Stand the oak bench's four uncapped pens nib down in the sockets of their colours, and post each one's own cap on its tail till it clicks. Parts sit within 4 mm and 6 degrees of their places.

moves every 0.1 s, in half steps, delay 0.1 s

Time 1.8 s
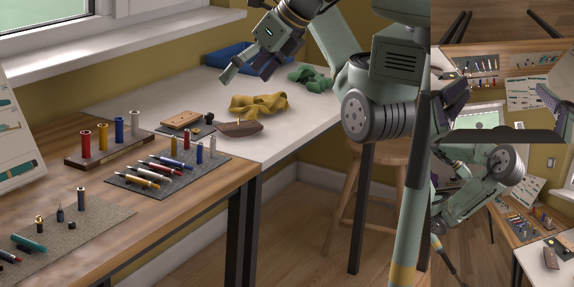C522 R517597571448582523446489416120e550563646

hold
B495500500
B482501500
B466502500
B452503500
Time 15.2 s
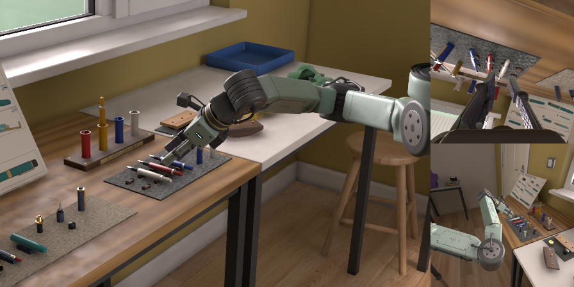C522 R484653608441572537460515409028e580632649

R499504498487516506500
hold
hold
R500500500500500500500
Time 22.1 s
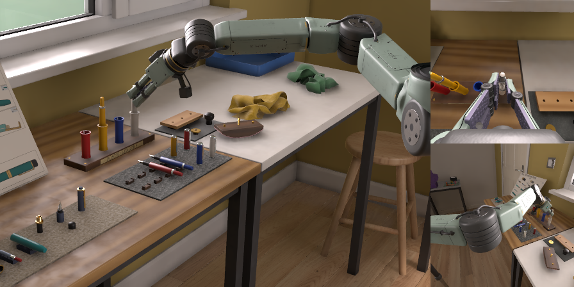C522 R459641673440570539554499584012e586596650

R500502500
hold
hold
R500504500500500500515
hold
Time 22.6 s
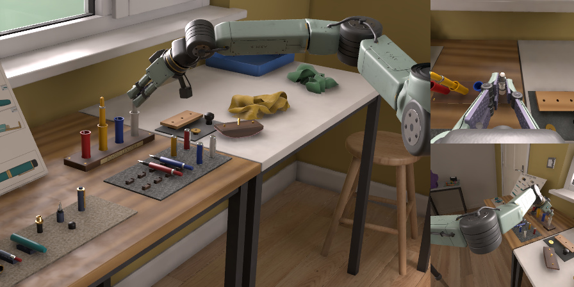C522 R459641673440570539554499584012e586596650

hold
hold
hold
hold
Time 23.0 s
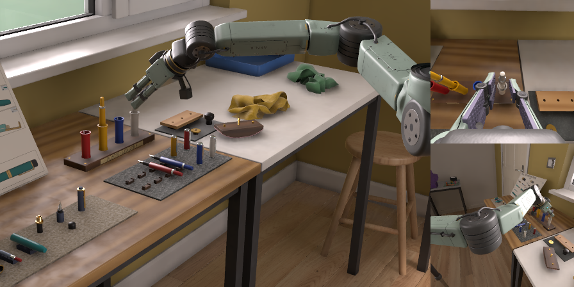C522 R459642673440570539554499584028e586597650

R502498499
R503496496
R510494493
R519488489
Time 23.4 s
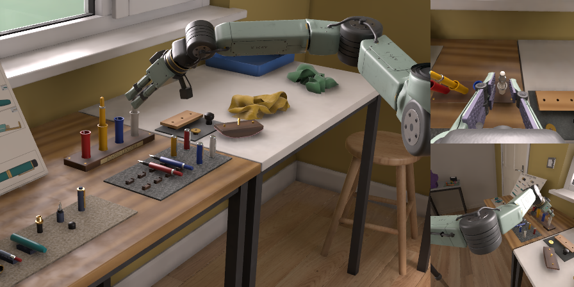C522 R459642673440570539554499584027e586596650

R529484482494508505500
R536482474483520510500
R538486469467536520500
R537490465454554528500
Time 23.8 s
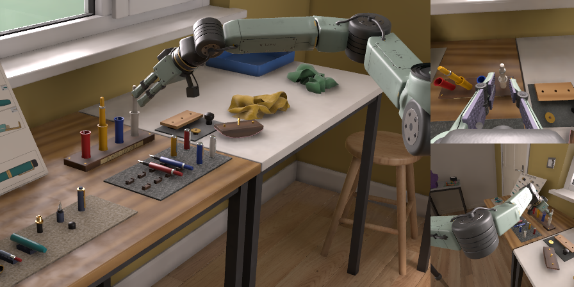C522 R465639669440569539559506580027e592594651

R537496456442566536500
R535498444437572541500
R537500434435574540500
R537502423436572539500e511546508
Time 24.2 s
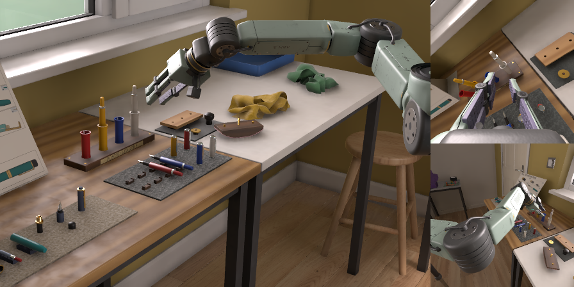C522 R473637658440570539580551531028e599600654

R537506419436574539500e502558508
R536512412435576540500e494560505
R535520410435576540500e486564502
R537532410435576540500
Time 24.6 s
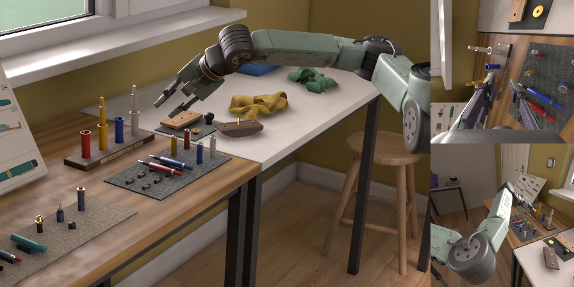C522 R481639642441571539560571463027e598613655

R531536417436574539500
R527546421438574538500
R522548430436574539500
R518548440435576540500
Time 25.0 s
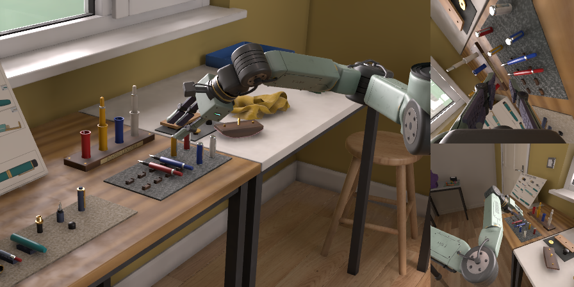C522 R488646625441571538508552415027e593631653

R510538460439570535500e477566480
R504530471446566532500e485524492
R501520484457552527500e494506496
R501510493475532516500e497498499
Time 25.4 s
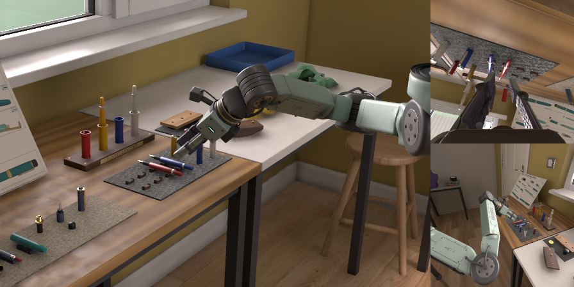C522 R490654617441572538455510411027e590640650

R501504497486516507500e501494502
R500500500
hold
hold
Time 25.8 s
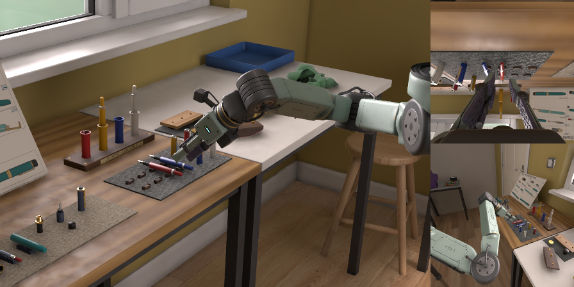C522 R490655616442572537446500416027e590639650

hold
R498504501
R495508503
R490520507
R485528509
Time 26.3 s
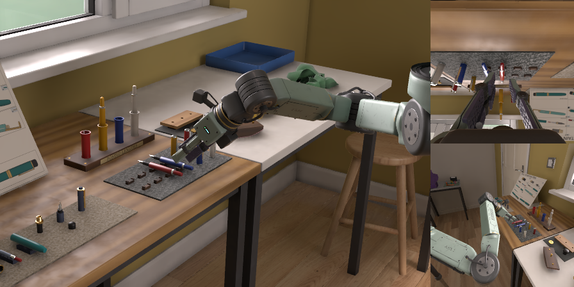C522 R489656617442572537446500416028e590640650

R480534514
R480534514
R485528509
R488520508
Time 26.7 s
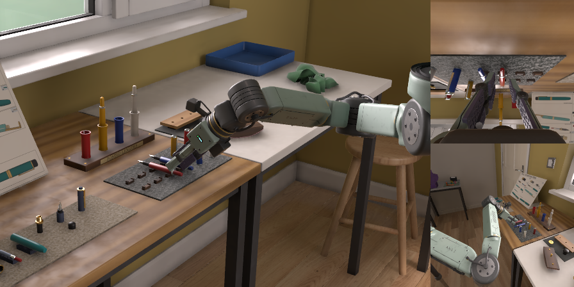C522 R485663619442572537446500416027e590643649

R493512503
R496506502
R498502501
R498502501501500502472
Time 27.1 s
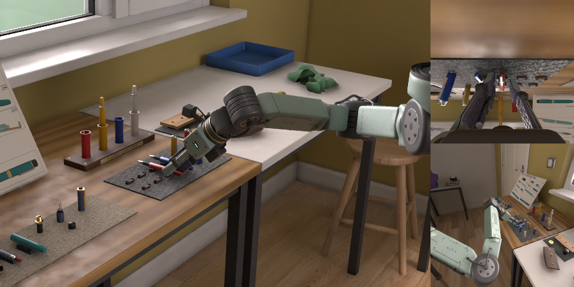C522 R484665620442572537446500416027e590643649

hold
hold
hold
R500500500
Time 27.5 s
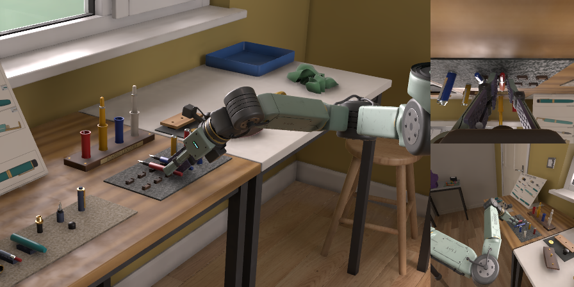C522 R484665620441572538446500416015e590643649

hold
hold
hold
hold
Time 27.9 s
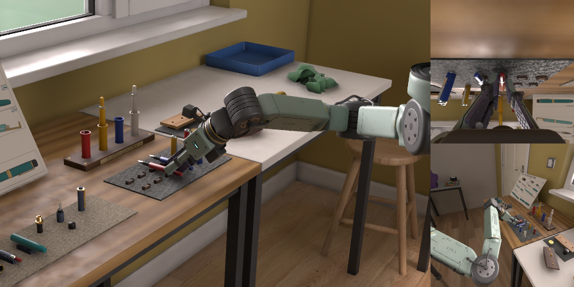C522 R484665620441572538446500416012e591643649

hold
R500498500
R500492500502498499500
R500478500505494496500
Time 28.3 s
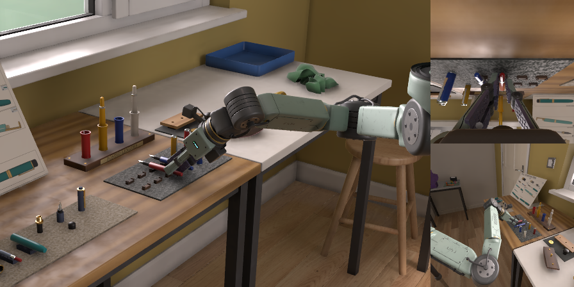C522 R484665620441572538446500416012e591643649

R500462500510488493500
R500440500524472484500
R499420498539452475500
R496402497551436467500
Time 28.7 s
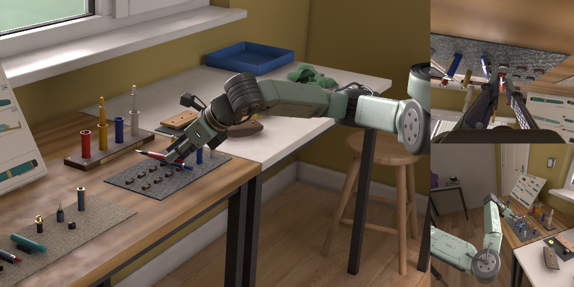C522 R484655620441572538460515410012e589636651

R495396494558430464500
R492394488562426462500
R489402485562424462500
R477418489564424461500
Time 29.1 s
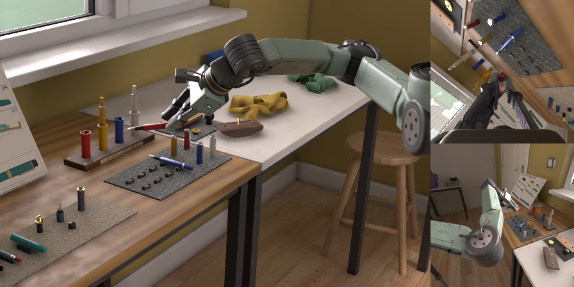C522 R482632618441571538521559422012e587604652

R463438493564424461500
R444462504562426462500e471440476
R426478517564424461500e463454473
R406492531564424461500e451466470
